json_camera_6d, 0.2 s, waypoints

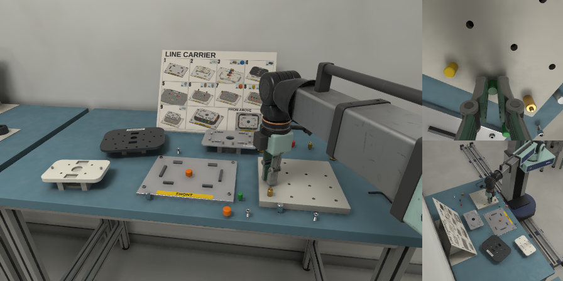R 147 91 676, 0 89 46, 36 43 -83, 10. Base. Camera 1279, 0 -89 -46
{"arm": {"position": [0.147, 0.091, 0.676], "rotation": [0.932, -0.171, 0.320, 0.363, 0.431, -0.826], "gripper": 0.010}, "base": [0.000, 0.000, 0.000]}

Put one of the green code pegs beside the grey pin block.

{"arm": {"position": [0.147, 0.091, 0.676], "rotation": [0.932, -0.170, 0.320, 0.362, 0.432, -0.826], "gripper": 0.022}, "base": [0.000, 0.000, 0.000]}
